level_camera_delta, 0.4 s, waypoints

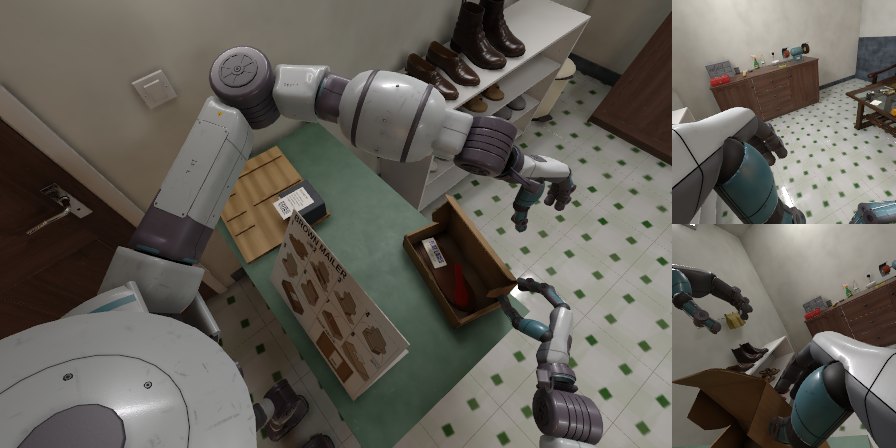R 368 761 238, -40 42 81, 82 -23 52, 37, tips 21 30 153, 30 87 155, 5 87 154. L 389 602 363, 26 92 -28, -87 10 -49, 74, tips 22 -11 153, 30 -105 154, 6 -105 154. Base. Camera 1735, -6 86 51, 100 7 0

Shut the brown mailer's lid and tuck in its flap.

R509501482498495500508t500495500i500505500m500506500 L465501477502510497501t500500500i500499500m500500500 B500500500
